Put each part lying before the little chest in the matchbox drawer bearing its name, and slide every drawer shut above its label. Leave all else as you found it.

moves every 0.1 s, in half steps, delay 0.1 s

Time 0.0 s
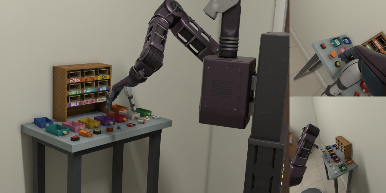C512 R483588594500600500407500537081t513490603i518589604m503590605r489590602l476588586e522508640

hold
R501500498
R507504496493506496500
R515510494483514490500e500500506
R524514489473524485500e503500510
R532516483462534477500e502500514
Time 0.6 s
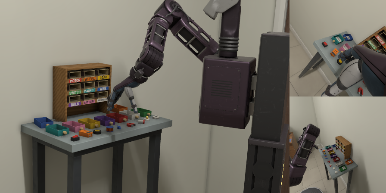C512 R486589592505599489411509544081t513490603i518589604m503590605r489590602l476588586e522508642

R539518475452546470500e502502520
R545514467442560464500e501502527
R546506458434574458500e502504531
R543494453428588450500e504504536
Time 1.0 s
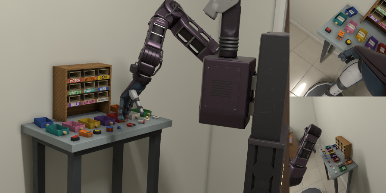C512 R494591585515585450439548563081t513490603i518589604m503590605r489590602l476588586e523508646

R533480447424602443500e505506540
R518466447421614435500e506508542
R501454452419626427500e507510546
R478444465420634421500e507510548
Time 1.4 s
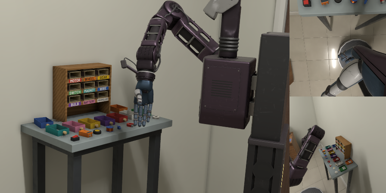C512 R498584573486544411515589542081t513490603i518589604m503590605r489590602l476588586e524509653

R455440481419642413500
R437442503417648405500
R421454528418648400500
R414466555417648399500
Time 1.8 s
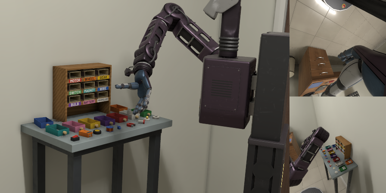C512 R484573574426529440564558449081t513490603i518589604m503590605r489590602l476588586e526511663

R416484580419646402500
R424500600420646406500
R438518613421644410500
R457532620425638419500e514518542
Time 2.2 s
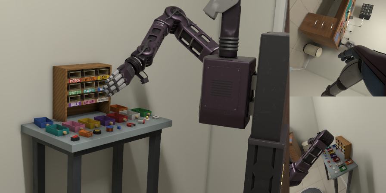C512 R469573594424565496494487401081t513490603i518589604m503590605r489590602l476588586e529515671

R478544622434630427500e515518537
R496550619443624437500e516514533
R514552610451616443500e516512529
R527548596460604453500e513510523
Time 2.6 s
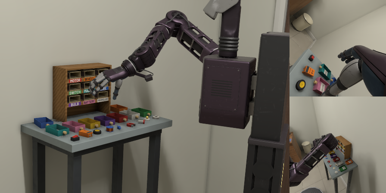C512 R468584619467594510415475453081t513490603i518589604m503590605r489590602l476588586e532518679

R533544582468592461500e512508520
R536538569478580467500
R535530552484562473500
R529520537490546480500
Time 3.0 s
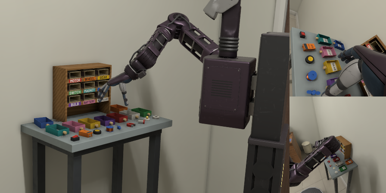C512 R476592633494600502401494509081t513490603i518589604m503590605r489590602l476588586e534520682

R521512523494530487500
R511506509498516494500
hold
hold
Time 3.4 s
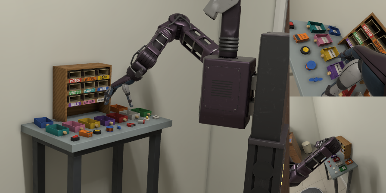C512 R479594636500600500403500524081t513490603i518589604m503590605r489590602l476588586e534520683

hold
hold
hold
R501498496
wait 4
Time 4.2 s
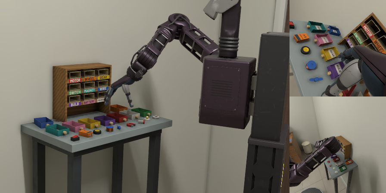C512 R479594636500600500403500523081t513490603i518589604m503590605r489590602l476588586e534520683

Rr500499500
Ri501500500m501500500r500483501l501493503
Ri502500500r501456489l503469505
Rm502500500r502448464l506449488
Rr502465456l505456464
Rr501489467l504479461
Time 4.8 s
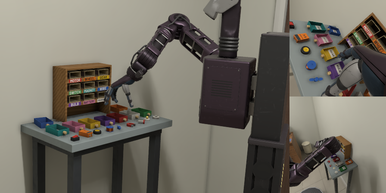C512 R479594636500600500403500523081t513490603i520589604m505590605r491537578l479542583e534520683

Rl500498478
Rr500501497l500501493
Rr500500499
B500506497
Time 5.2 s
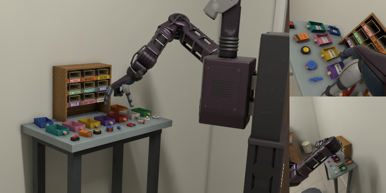C512 R479594636500600500403500523081t513489603i520589604m506590605r492534556l482533551e534520683

Rl500500499 B501517490
B502529483
B503539478
B504548473
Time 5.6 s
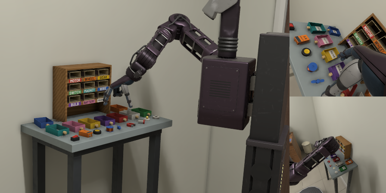C512 R477594632500600500404500527081t513489603i520589604m506590605r492533556l482533550e533520675

B505556468
B505561464
B506563463
B506565463
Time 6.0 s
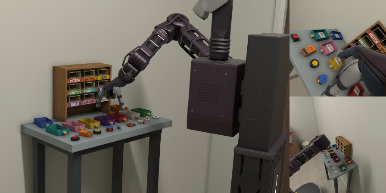C512 R470594620500600500407500536081t513489603i520589604m506590605r492533556l482533550e531520657

B506565463
B505561465
B504554469
B504546474
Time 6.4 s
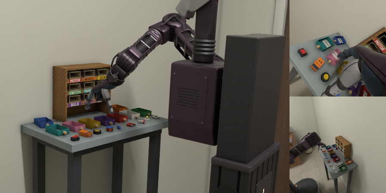C512 R460594606500600500412500547081t513489603i520589604m506590605r492533556l482533550e526520638

B503536479
B502526484
B501515491
hold
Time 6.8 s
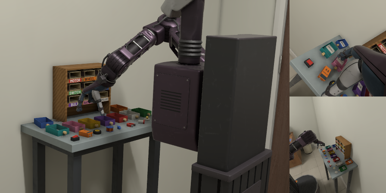C512 R456594601500600500414500551081t513489603i520589604m506590605r492533556l482533550e523520630

hold
hold
hold
hold
